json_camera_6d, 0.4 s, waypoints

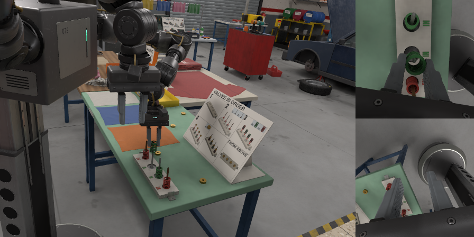R -108 -2 671, -11 91 41, -93 6 -37, 36. L -97 100 1145, -3 99 12, -96 1 -28, 26. Base. Camera 697, 11 -91 -41
{"right": {"position": [-0.108, -0.002, 0.671], "rotation": [0.356, 0.420, -0.835, -0.929, 0.057, -0.367], "gripper": 0.036}, "left": {"position": [-0.097, 0.100, 1.145], "rotation": [0.278, 0.122, -0.953, -0.960, 0.009, -0.279], "gripper": 0.026}, "base": [0.000, 0.000, 0.000]}

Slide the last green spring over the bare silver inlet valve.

{"right": {"position": [-0.108, -0.002, 0.671], "rotation": [0.356, 0.420, -0.835, -0.929, 0.057, -0.367], "gripper": 0.036}, "left": {"position": [-0.098, 0.109, 1.149], "rotation": [0.278, 0.121, -0.953, -0.960, 0.009, -0.279], "gripper": 0.000}, "base": [0.000, 0.000, 0.001]}
